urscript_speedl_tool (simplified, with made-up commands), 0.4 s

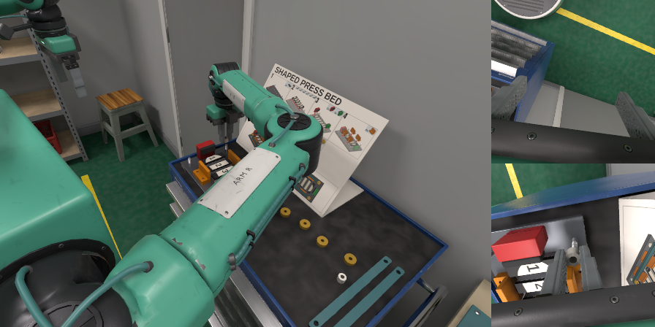R -41 519 744, 0 100 -1, 82 1 58, 17. L -429 318 666, 0 100 0, -73 0 69, 110. Base. Camera 593, 3 64 76, 100 -5 0

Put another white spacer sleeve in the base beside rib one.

right: speedl(in_tool([0.002, 0.001, 0.011, 0.00, 0.00, 0.00]), a=5)
right: rq_move(234)
left: speedl(in_tool([0.000, -0.002, -0.001, 0.00, 0.00, 0.00]), a=5)
left: rq_move(0)
set_base([0.000, 0.000, 0.000])
